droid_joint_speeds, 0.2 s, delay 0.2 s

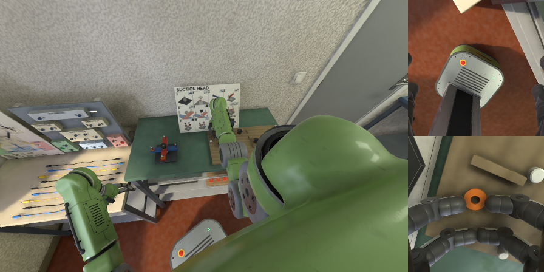R joints 28 10 55 31 141 117 -63, 525 -438 19, 0 0 -100, -100 8 0, 16, tips 18 -16 131, 18 16 130, -18 7 130, -18 -6 130. L joints -1 -32 77 66 124 143 -117, 435 190 70, 0 0 -100, 48 -88 0, 126, tips 18 74 147, 18 -74 147, -18 -74 147, -18 74 147. Torso joints 749. Base. Head -35 52. Camera 95 -44 739, 51 -35 -79, -57 -82 0

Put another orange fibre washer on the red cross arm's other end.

[-0.27, -0.13, 0.37, -0.01, -0.19, 0.34, -0.32, 0.99, 0.000, 0.000, 0.000, 0.000, 0.000, 0.000, 0.000, 0.000, 0.000, 0.000, 0.000, 0.000, 0.00, 0.00, 0.00, 0.00, 0.00, 0.00, 0.00, 0.00, 0.000, 0.000, 0.000, 0.000, 0.000, 0.000, 0.000, 0.000, 0.000, 0.000, 0.000, 0.000, 0.000, 0.000, 0.000, 0.00, 0.00, 0.00]
